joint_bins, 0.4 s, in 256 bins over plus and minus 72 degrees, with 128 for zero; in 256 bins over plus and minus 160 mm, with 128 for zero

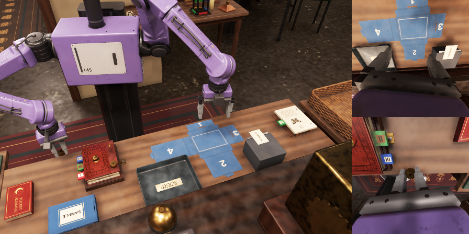R joints 80 52 92 120 49 105 11, 422 -155 70, 0 2 -100, 40 -92 -2, 24. L joints 155 -11 -41 116 47 -65 -37, 392 437 202, 0 0 -100, 0 100 0, 94. Torso joints 708. Base. Camera 1093 243 869, -72 5 -69, 7 100 0

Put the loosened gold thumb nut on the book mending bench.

119 127 129 125 122 124 139 0 128 128 128 128 128 128 128 255 128 128 128 128
